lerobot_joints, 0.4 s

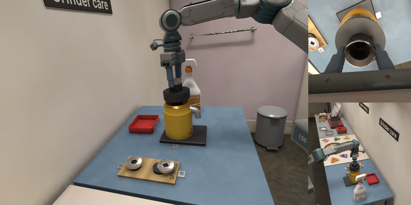R joints 57 47 68 76 -43 84 -140, 597 -202 1131, -1 1 -100, -54 -84 0, 53. Torso joints 568. Base. Camera 633 489 1320, 8 -93 -36, -99 -4 -12
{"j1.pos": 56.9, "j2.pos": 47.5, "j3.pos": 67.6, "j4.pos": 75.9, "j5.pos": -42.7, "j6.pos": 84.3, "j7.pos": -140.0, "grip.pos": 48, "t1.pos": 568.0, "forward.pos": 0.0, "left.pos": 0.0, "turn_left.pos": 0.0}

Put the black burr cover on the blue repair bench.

{"j1.pos": 59.0, "j2.pos": 42.7, "j3.pos": 72.5, "j4.pos": 84.6, "j5.pos": -40.3, "j6.pos": 82.8, "j7.pos": -136.5, "grip.pos": 39, "t1.pos": 567.7, "forward.pos": 0.0, "left.pos": 0.0, "turn_left.pos": 0.0}
